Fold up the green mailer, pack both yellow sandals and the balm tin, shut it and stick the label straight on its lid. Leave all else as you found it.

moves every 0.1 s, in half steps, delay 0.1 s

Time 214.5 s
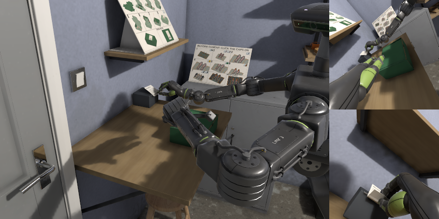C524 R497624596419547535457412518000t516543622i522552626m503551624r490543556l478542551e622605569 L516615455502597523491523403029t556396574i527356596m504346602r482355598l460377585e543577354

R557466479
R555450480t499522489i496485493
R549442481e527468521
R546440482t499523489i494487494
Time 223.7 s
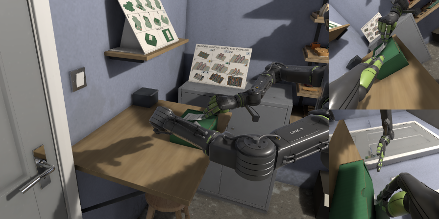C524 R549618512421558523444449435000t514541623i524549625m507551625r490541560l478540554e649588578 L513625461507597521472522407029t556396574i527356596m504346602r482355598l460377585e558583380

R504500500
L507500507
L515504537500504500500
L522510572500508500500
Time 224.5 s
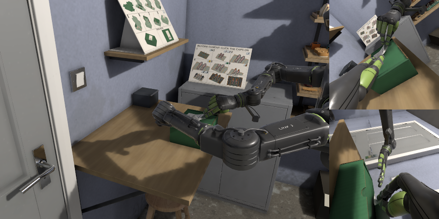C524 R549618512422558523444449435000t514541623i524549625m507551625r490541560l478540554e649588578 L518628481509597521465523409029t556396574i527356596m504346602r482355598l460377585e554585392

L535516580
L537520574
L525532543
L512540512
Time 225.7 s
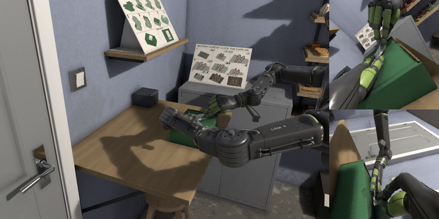C524 R549618512421558523444449435000t514540624i523549625m506551625r490541560l478540554e649588577 L524638498509596527463528412036t555396574i527351589m505340592r482349590l460377584e553593406

R500500500t500499500i500501500m500501500 Lt501500500i501510512m499514517r499509511
R498498499t500497500i500504501m501503500 L504528493485500502500i501510512m499515517r499509511
R499496497t501495500i500506501m501505500 Li501510512m498515517r500509511
R498496496t501485500i500521500m501516501r500500502l500500502 Lt499500500i501511512m498513515r500510511
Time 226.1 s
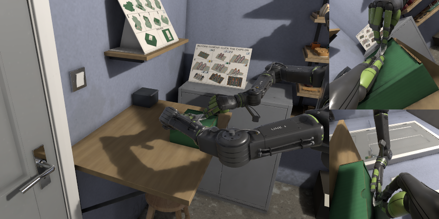C524 R549618511421558523444449435000t513538624i523548625m506553625r490541560l478540554e648588577 L524638498510596528463529412034t556396574i527353592m505342596r482352593l460378585e553593406

R498498496t502483500i501520499m500515500r500500503l501498503 L504532490t500501500i501512513m498514515r500511512
R498498499t502484500i500518498m500510500r500500503 Lt499500500m498515516r500512513
R500498500t502485500i501506499l501499503 Li501513513m498516516
R500500500t502489501i500500501r500500502 Li500513513m498516516r500512513
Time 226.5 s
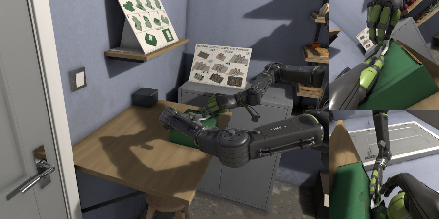C524 R548617510421557523444449435029t515524623i523569624m507567625r490541563l479539557e647587577 L524637498510595528463530412032t556397574i527354594m505343598r482353595l460378585e553593406

R499498497t500504501r500500502 Li500513513m498517517r500512513
R499500497t499509501l500500501 Li500513512m498517516r500512512
Ri500499500m500499500r500499501 Lm498517517r500511511
Rr500499501 Lm498517516r500510510
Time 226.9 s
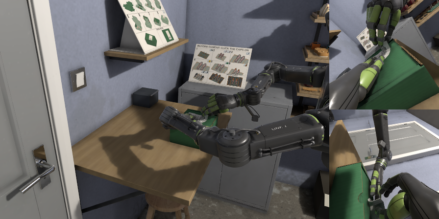C524 R547616510421558523444449435028t515524625i523567625m507567625r490541565l479539559e646587576 L524637499510595529463531412030t555396574i527357597m504345600r482355597l460378585e553593406

Rt500502500 Lm498517516r501511510
Rr500500501 Li499512511
Lm498517516
R499502502 Li499512511m498518516
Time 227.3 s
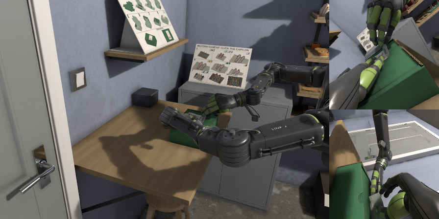C524 R547616510421558523444449435025t515527625i523567625m507566625r490540566l479539559e646587576 L524637499510595529463531413030t555396574i527357597m504346601r482356598l460378585e553593406

hold
hold
hold
R504502500 Li499512512m499518516
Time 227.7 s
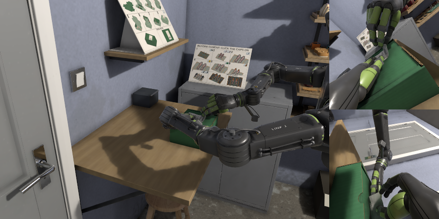C524 R547616510421558523444449435024t515527625i523567625m507566625r490540566l479539559e646587576 L524637499510595529463531413029t555396574i527358597m504346601r482356598l460378585e553593406

R506504499
R508504498 Li499511511
R508504498 Lr502509509
R508502498 Li499511510m499518517
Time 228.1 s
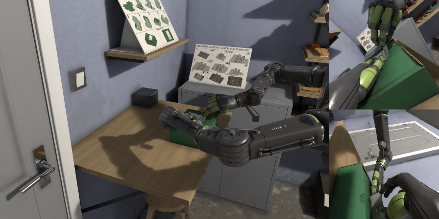C524 R548617509421557523444449435024t515527625i523567625m507566625r490540566l479539559e646588576 L524637499510595529463531413029t555396574i527357598m504346601r482356598l460378585e553593406

R508502498 Li499510510
R511504497
R512504496 Li499510510
R512504496 Li499510509m499518516
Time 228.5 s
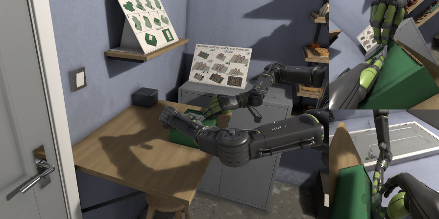C524 R550617509421558523444449435024t515527625i523567625m507566625r490540566l479539559e647588576 L524637499510595529463531413030t555396574i527357597m504346601r482355598l460378585e553593406

R512504496 Li499509509
R514504497 Li499510509r502509509
R514504497e489496495 Lm498520517
R518502494
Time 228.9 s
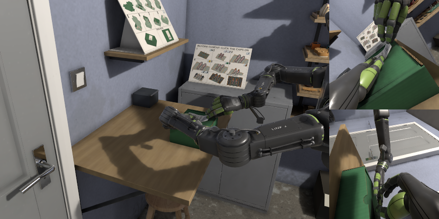C524 R552618507421558523444449435024t515527625i523567625m507566625r490540566l479539559e647589576 L524637499510595529463531413030t555396574i527357597m505346601r482355598l460378585e553593406

R521498492
R524498491
R522498490 Lm498520518
R515500495
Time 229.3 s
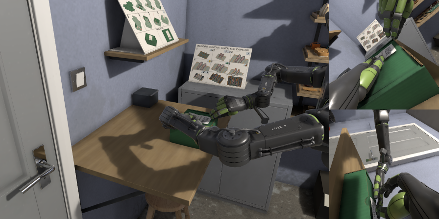C524 R557617505421557523444449435024t515527625i523567625m507566625r490540566l479539559e648589577 L524637499510595529463531413029t555396574i527357597m504346601r482356598l460378585e553593406

Li498509509r502508509
hold
Lm499521518
R503498507497500501500t500494500i500506500m500506501 L501534487r502509509
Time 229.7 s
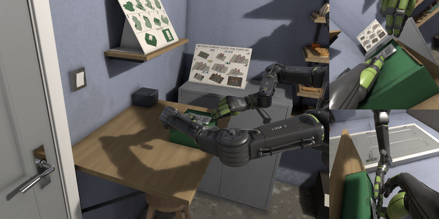C524 R558617505421558523444449435024t515527625i523567625m507566625r490540566l479539559e648589577 L524637499510595529463531412030t555396574i527357597m504346601r482355598l460378585e553593406

R511490528487504502500t500482500i500517500m500518501 L501510487m499522519r502510510
R520482548475510503500m500517500 L505486491i499508509e493474515
R527480556469512504500 L523484512e493470519
R530482558468514506500i500504500 L541496532i500503503m499517513r501506505
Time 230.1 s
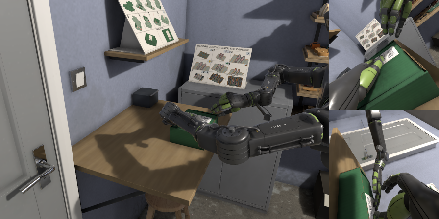C524 R560614512422559519442440445055t515512625i523582626m507582626r490540566l479539559e655591580 L524633499510596525463527411023t555396574i526363604m504353609r484362605l460378585e552591406

R529488560468514506500e552518511 L538528526i501495495m500516511r500502501
R528494562468514506500e549514509 L521552508i501492492m501512509r499495495
R528496562468512506500 L512534500i501493492m502512509
R525498562468512506500 L510506499m503511509r499495495
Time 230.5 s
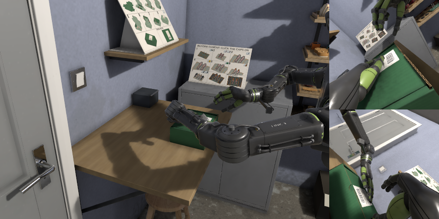C524 R566612523421559513440427467060t515509625i524584626m507584625r490540566l479539559e671594583 L528634502509596527464529411026t555396574i526359600m501352607r483361603l460378585e552590406

R524498564468514506500 L501496484i500498497m504511509r499495494
R527498563468514506500 L490500463i500497497m504510508r499496495
R528494557468514506500e532502501 L482502445m505508507
R526494549471512506500 L482506442m503507506
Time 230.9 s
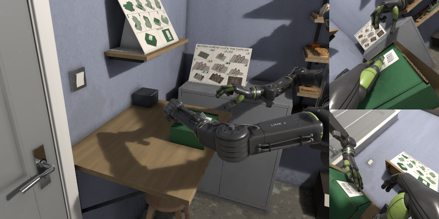C524 R571611537419558506441420491060t515509625i524584626m507584625r490540566l479539559e686596584 L527633499509597523463525411025t555396574i526357598m504354610r482356597l460378585e552589405

R517498529482508503500 L488532458i500498497m502506505
R508502514 L495550478i500499499m501504504
L501524491i500501500m500504504
L512490496m499508508r500501501e496484507
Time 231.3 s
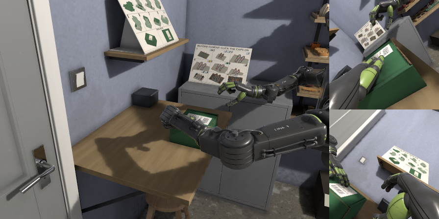C524 R574610542418557503443418503060t515509625i524584626m507584625r490540566l479539559e692595584 L524636492509596525463526411031t555396574i527355595m507345600r482354595l460378585e553591401

L545482483m499508509r500501502
L572490467m500507507
L559520468
L525540482
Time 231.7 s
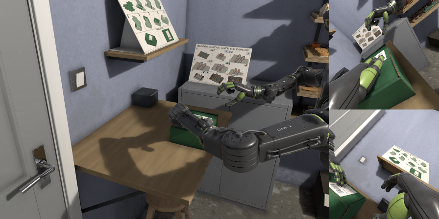C524 R573610542418558503442418503060t515509625i524584626m507584625r490540566l479539559e692595584 L533634488509597522463524410028t555396574i526357597m504350606r482355597l460378585e554588393

R503502502 L509518496497502501500m502504504
L509488505i500499500m504507508
L518480525i500500501m504507509
L524488538m504505506e489492538
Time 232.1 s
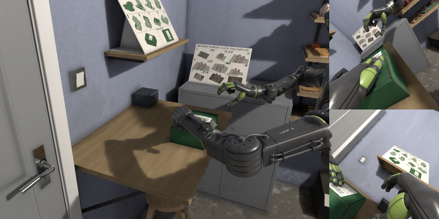C524 R573610542418558504442418503060t515509625i524584626m507584625r490540566l479539559e692595584 L534634488509597523463525410029t555396574i527356596m504349604r482355597l460378585e555589390

L519520526m502504504
L507540507m501503503
L504520498m500502502
L507492504
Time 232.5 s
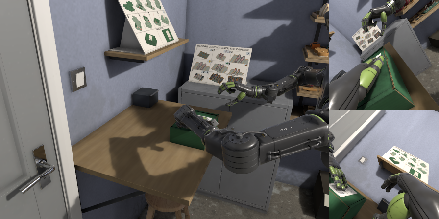C524 R574610542418557504443418502060t515509625i524584626m507584625r490540566l479539559e692595584 L537636492509597524463526411030t555396574i526356597m506346601r482354597l460378585e554590394

L515482528m500504504
L523492540m500503502
L518520528m499501500
L509540505m499500499e499514516
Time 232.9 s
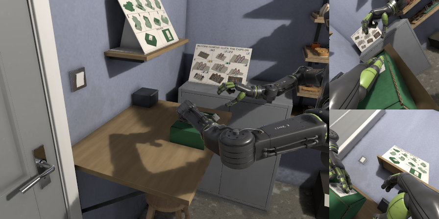C524 R574610542418558504442418503060t515509625i524584626m507584625r490540566l479539559e692595584 L539634498509597522463524410027t555396574i526356597m506351607r482355597l460378585e553589398

L504514498m499501499
L503476495m499503501
L494460464492494502500m500502500
L486460423496486502500
